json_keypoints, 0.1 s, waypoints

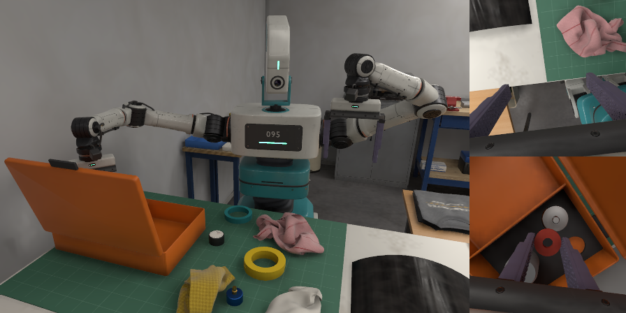R 477 -503 115, 7 6 -100, 59 -80 -1, 44. L 323 242 280, 0 0 -100, -13 -99 0, 126. Base. Camera 1317 96 629, -92 -19 -34, -19 98 -1
{"right": {"points": [469.5, -510.3, 235.0, 458.4, -477.5, 115.8, 496.2, -528.7, 115.1]}, "left": {"points": [323.8, 241.7, 400.5, 313.8, 169.5, 280.3, 332.8, 314.6, 280.6]}, "base": [0.0, 0.0, 0.000]}

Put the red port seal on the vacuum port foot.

{"right": {"points": [480.8, -514.4, 228.6, 470.4, -483.7, 109.1, 507.2, -532.1, 108.9]}, "left": {"points": [323.8, 241.7, 400.4, 313.7, 169.4, 280.3, 332.6, 314.5, 280.6]}}
